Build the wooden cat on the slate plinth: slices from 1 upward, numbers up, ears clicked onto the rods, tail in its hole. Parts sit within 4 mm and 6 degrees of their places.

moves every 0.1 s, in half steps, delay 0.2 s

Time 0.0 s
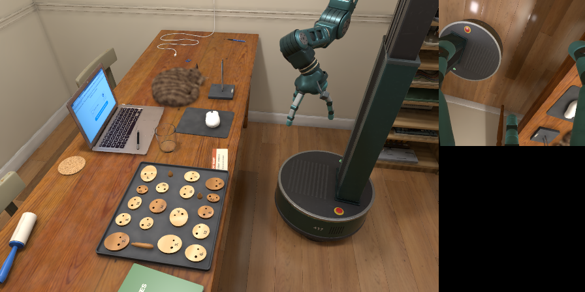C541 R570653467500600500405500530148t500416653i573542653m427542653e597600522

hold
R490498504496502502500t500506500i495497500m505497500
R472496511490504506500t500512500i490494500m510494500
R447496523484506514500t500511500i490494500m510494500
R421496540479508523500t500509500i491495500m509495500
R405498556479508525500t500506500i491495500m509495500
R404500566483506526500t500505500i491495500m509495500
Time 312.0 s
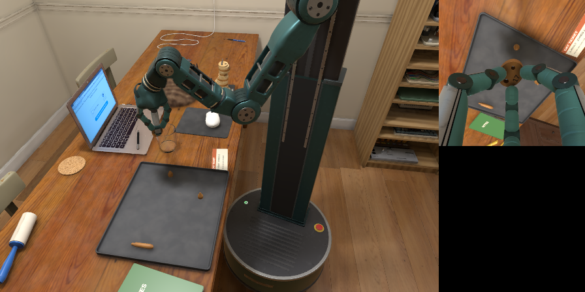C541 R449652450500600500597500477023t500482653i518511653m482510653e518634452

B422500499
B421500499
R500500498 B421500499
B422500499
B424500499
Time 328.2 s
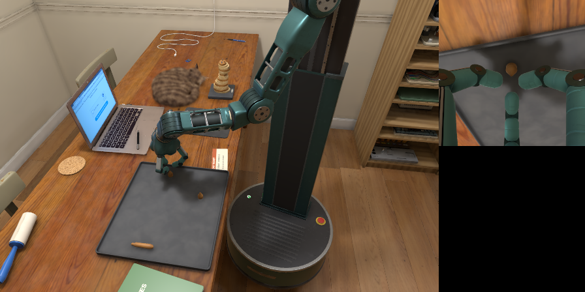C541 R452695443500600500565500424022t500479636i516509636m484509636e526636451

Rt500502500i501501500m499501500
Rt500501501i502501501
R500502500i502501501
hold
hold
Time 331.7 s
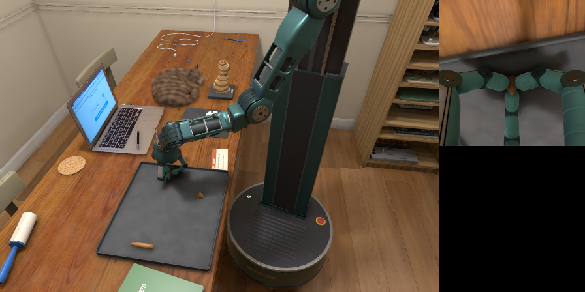C541 R452704443500600500565500424012t500486636i512507636m487507636e525635451

R500470500
R500448504
R502420514500502500500
R505400526500504502500
R505394542500510504500
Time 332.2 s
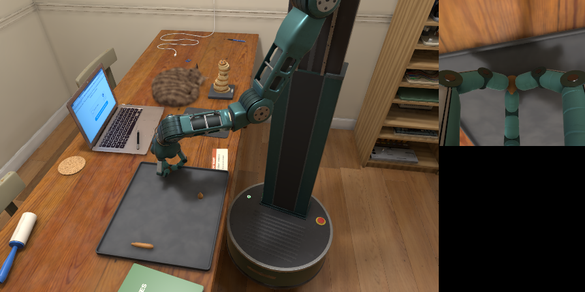C541 R452696444500600500564500424012t500486636i512507636m487507636e526636451

R505400560502514506500
R508410576502520504500
R512422588502524502500
R516432598500530502500
R520442604500534500500
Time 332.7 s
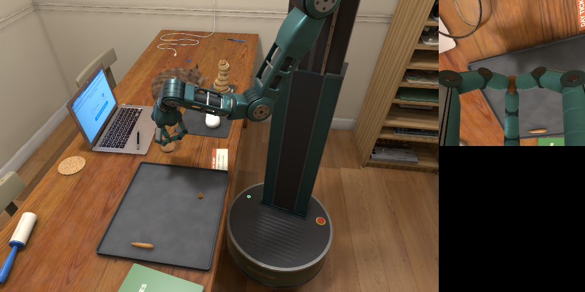C541 R454671458495600501555503416012t500486636i512507636m487507636e527637455

R524450605500538500500
R526458607502538500500
R527464609502538500500
R527468611502536500500
R523472614502530502500
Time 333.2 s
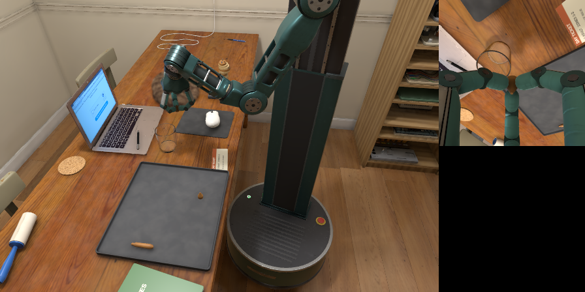C541 R460658484494600502527503404012t500486636i512507636m487507636e524636463

R519476616504526502500
R515480616506522504500
R515484616506518504500
R515486616508516504500
R519488618508516504500
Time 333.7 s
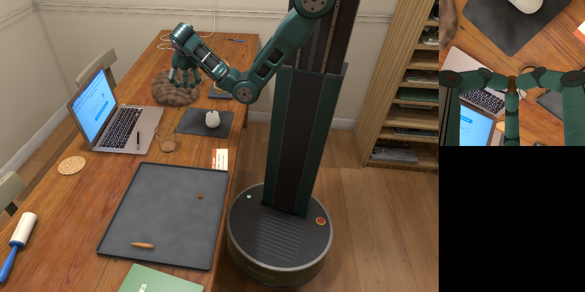C541 R465652513493600505502506400012t500486636i512507636m487507636e521634475

R525490615508516504500
R531492613506518504500
R540494607504526502500
R548496601502534502500
R552496587500538500500
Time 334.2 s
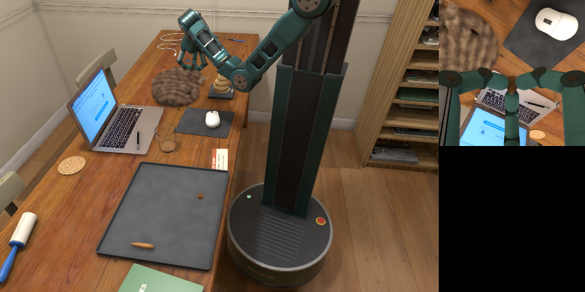C541 R471649543491599511487510401012t500486636i512507636m487507636e521630488

R552498571496540500500
R547500555494540500500
R543502545494540498500
R541502537492540498500
R537502535492540498500
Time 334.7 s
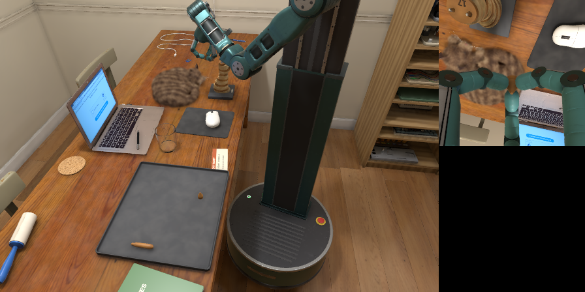C541 R484649562495599510455507411012t500486636i512507636m487507636e521625500

R535504535490540498500
R531504535490540498500
R529506537490540498500
R527508541492536498500
R523510543494524498500
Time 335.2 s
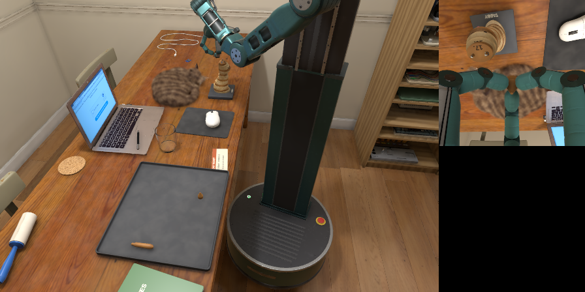C541 R493650571498600503427501432012t500486636i512507636m487507636e521618510

R517508540498512498500
R509506526
hold
R500500500
hold
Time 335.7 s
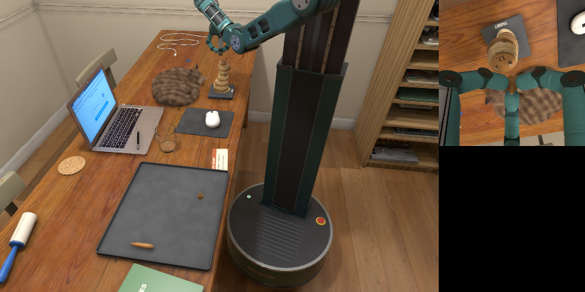C541 R498652580500600499417500444012t500486636i512507636m487507636e521611518

hold
R504500498504500496500
R508502494508500494500
R512516486512500492500
R514530484510500492500
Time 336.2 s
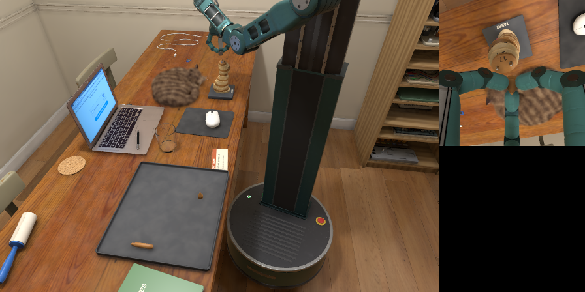C541 R499652580502600502417502444012t500486636i512507636m487507636e521611518

R508534496502500498500
R498528510494500506500
R494518516490500508500
R496510512490500508500
Rt500505496i494497496m506497496
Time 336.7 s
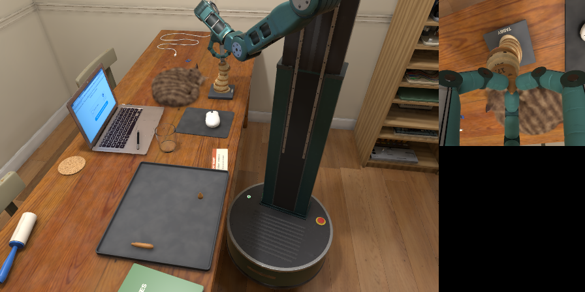C541 R500659579503600504417505444012t500486636i512507636m487507636e522615514

R500500500498500502500
hold
hold
hold
R500504500
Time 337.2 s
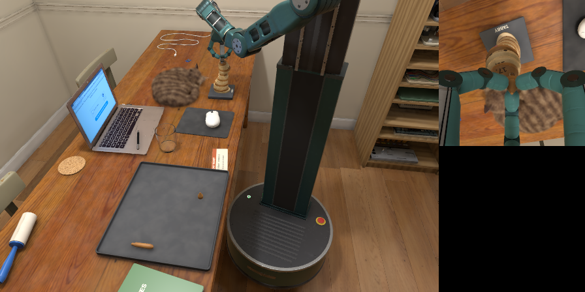C541 R499659580500600500417500444012t500486636i512507636m487507636e522613517

R500508500
R500512500
R500510500
R500510500
R500512500
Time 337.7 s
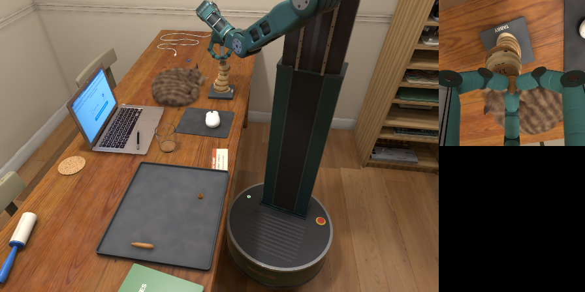C541 R499661580500600500417500444012t500486636i512507636m487507637e523613517

R502514500
R500500500
hold
Ri494497497m507496495
hold
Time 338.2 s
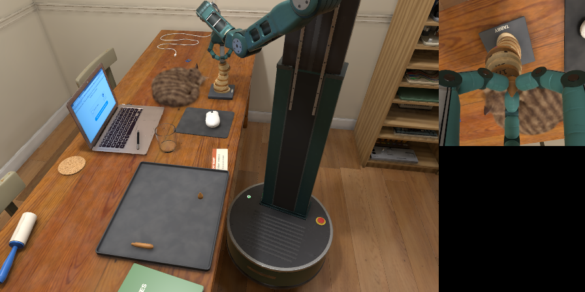C541 R499661580500600500417500444012t500486635i512507636m487508637e523613517

hold
hold
R500502500
R500504500
R502506500
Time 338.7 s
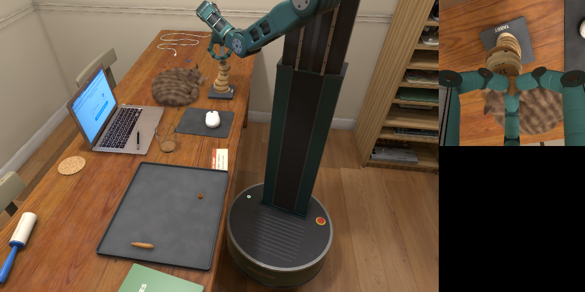C541 R499661580500600500417500444012t500487635i512507636m487508637e523613517

R502508498
hold
R500508500498500500500
R502506500
R502504498
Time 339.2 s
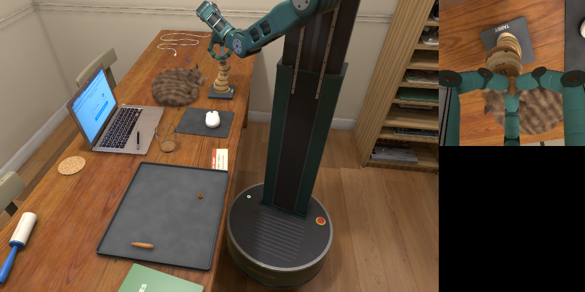C541 R499661580500600501417500444012t500487635i512507636m487508637e523613517

hold
R500502498t500504498i493498497m508496495
R498502498i493498497m508496494
R498502500i493498497m508496494
R500500502i493498496m508496494
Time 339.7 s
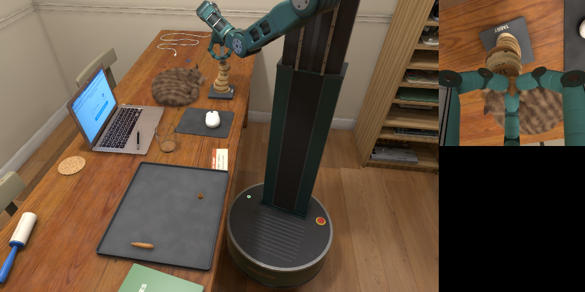C541 R499661580500600500417500444012t500486635i512507636m487508637e523613517

Ri493498496m508496494
R498502502i493498496m508496494
R498504502i493498496m508496494
R498506502i493498497m508496494
Ri493498497m508496494
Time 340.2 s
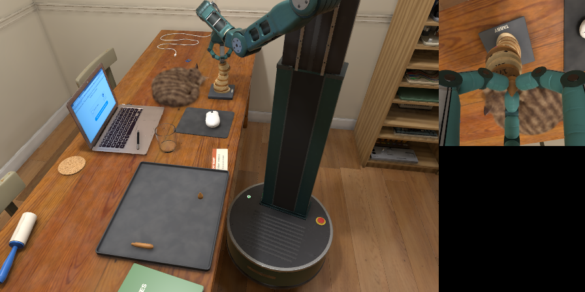C541 R499661580500600500417500444012t500486635i512507636m487508637e523613517

R498508502i493498497m508496494
R500506502i493498497m508496494
R502504502i493498497m508497494
Ri493498497m508497494
R502504502i493498497m509497494
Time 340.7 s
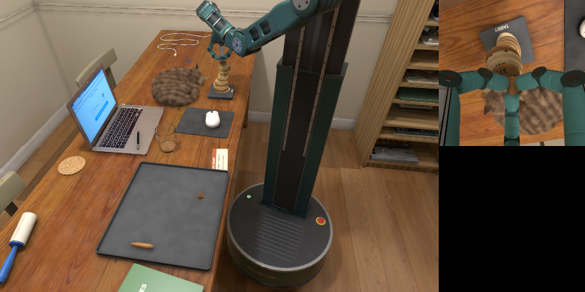C541 R499661580500600500417500444012t500486635i512507636m487508637e522613517

R504500500i493498497m509497494
R504502498i493498497m509497494
R504502498i493498496m508497494
R502500496i493498496m508497494
R500502496i493498496m508497494
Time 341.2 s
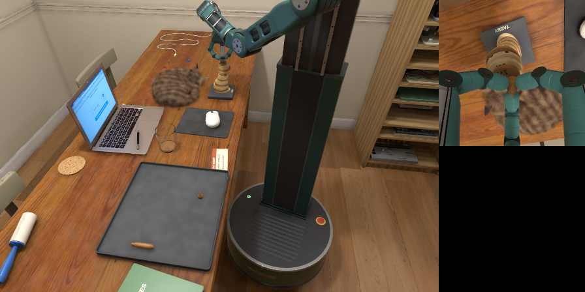C541 R500661580500600500417500444012t500487636i512507636m487508637e523613517

R498504498i493498496m509496494
R498506498i493498496m509496494
R500506500i493498496m509496494
R500508500i493498496m509497494
R500508500i493498496m509497494
